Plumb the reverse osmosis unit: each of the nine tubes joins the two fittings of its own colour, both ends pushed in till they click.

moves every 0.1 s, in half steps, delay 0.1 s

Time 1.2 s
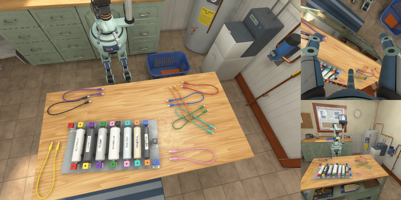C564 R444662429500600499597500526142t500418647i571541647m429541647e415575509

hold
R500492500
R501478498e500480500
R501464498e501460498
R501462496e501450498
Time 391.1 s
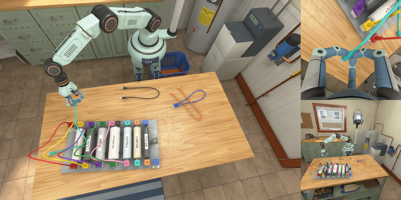C564 R394701339512593465410496457009t500484633i509508631m495508631e446615418

R548414478480520490500
R547420480480520490500
R547420480480520490500
R549422481480520493500
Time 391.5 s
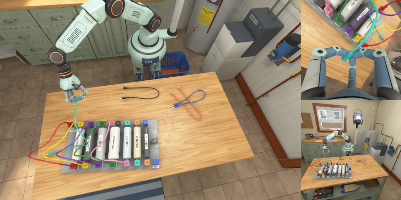C564 R405682334512586450404497473009t500484633i508508632m495508631e456600424

R550420480480520493500
R550420480482520491500
R547422480482518491500
R547420480480518490500
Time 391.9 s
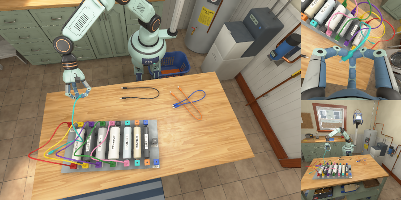C564 R415664330508577437401500488009t500484633i508508632m495508631e466588430

R545418483480520493500
R542416484480520493500
R540416483482518491500
R536416485482518491500
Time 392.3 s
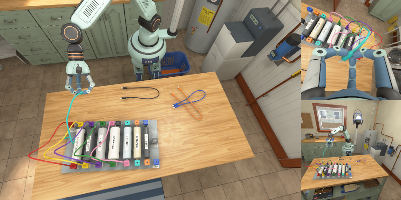C564 R425646326502566425400506503009t500484633i508508632m494508631e477580437

R536408485480520493500
R536404489479522492500t500513493i489490490m509490491
R536400489479522492500t500514491i488489488m510489489
R530402490480522493500t500516491i486488487m512488488
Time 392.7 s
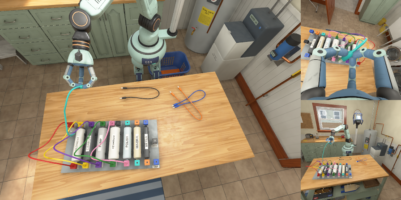C564 R433626322494555417402514516009t500484633i508508631m494509631e486574445

R527400490479522492500
R524398491479522492500
R523400492479522492500t500516490m512487487
R523400492479522492500
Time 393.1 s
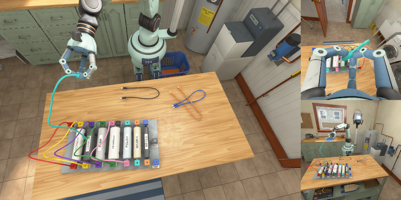C564 R439604320483543411407524529009t500485633i508508632m495509631e493571451

R522398494479522492500
R520402493479522492500
R516422495483518493500
R511450496489512494500
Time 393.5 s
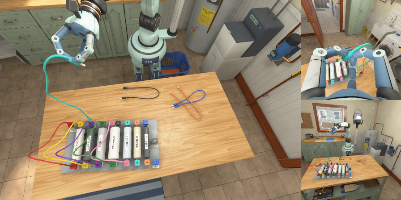C564 R443581319471530409415535539009t500485633i508508632m495509631e497569455

R505472496494508498500
R501490498497504500500
R500498500
hold
